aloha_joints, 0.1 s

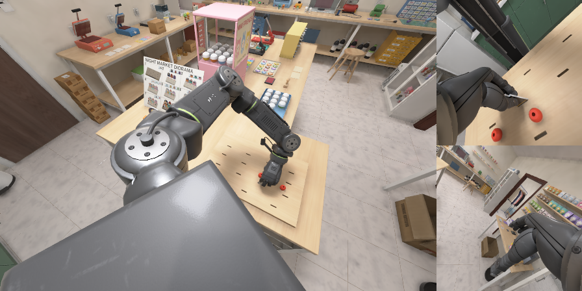R joints 12 103 15 123 78 -58 44, 480 -351 1312, 38 0 -92, 92 0 38, 81, tips 13 -10 103, 18 89 104, 3 90 105, -11 90 102, -24 88 86. L joints 83 39 -119 92 123 -67 -115, 388 165 885, 0 0 -100, 88 47 0, 2, tips 13 -29 105, 20 -43 106, 6 -44 106, -8 -34 55, -18 -33 50. Torso joints 812. Base. Head 57 54. Camera 93 61 1474, 32 50 -80, 84 -55 0
[1.442, 0.685, -2.079, 1.599, 2.140, -1.168, -2.015, 0.02, 0.013, -0.029, 0.105, 0.020, -0.043, 0.106, 0.006, -0.044, 0.106, -0.008, -0.034, 0.055, -0.018, -0.033, 0.050, 0.205, 1.791, 0.266, 2.148, 1.359, -1.007, 0.761, 1.00, 0.013, -0.010, 0.103, 0.018, 0.089, 0.104, 0.003, 0.090, 0.105, -0.011, 0.090, 0.102, -0.024, 0.088, 0.086, 0.812, 0.000, 0.000, 0.000, 0.994, 0.935]

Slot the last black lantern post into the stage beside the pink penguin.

[1.460, 0.695, -2.075, 1.620, 2.142, -1.178, -2.001, 0.00, 0.014, -0.036, 0.102, 0.019, -0.038, 0.104, 0.005, -0.042, 0.104, -0.008, -0.034, 0.052, -0.018, -0.033, 0.048, 0.206, 1.790, 0.266, 2.148, 1.360, -1.007, 0.761, 1.00, 0.013, -0.010, 0.103, 0.018, 0.089, 0.104, 0.003, 0.090, 0.105, -0.011, 0.090, 0.102, -0.024, 0.088, 0.086, 0.812, 0.000, 0.000, 0.000, 0.991, 0.935]
